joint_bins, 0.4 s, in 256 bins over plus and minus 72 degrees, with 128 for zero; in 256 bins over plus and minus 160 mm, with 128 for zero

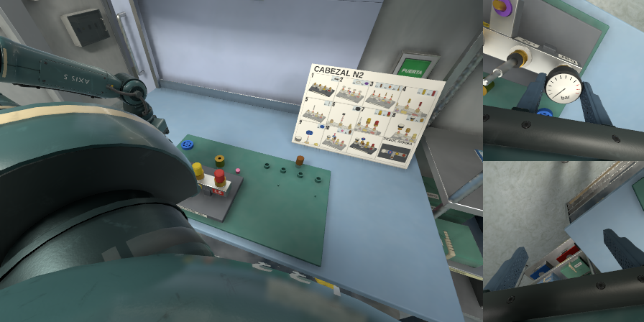R joints 117 56 -93 121 -68 98 -114, 357 -214 330, 0 0 -100, 0 100 0, 110. L joints 46 119 -80 111 -80 56 -153, 199 570 123, 0 0 -100, -59 80 0, 49. Torso joints 488. Base. Head 47 46. Camera 84 59 558, 47 51 -72, 73 -68 0

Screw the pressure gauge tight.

128 128 128 128 128 128 128 255 123 129 130 129 129 125 217 149 128 128 128 128 128 128
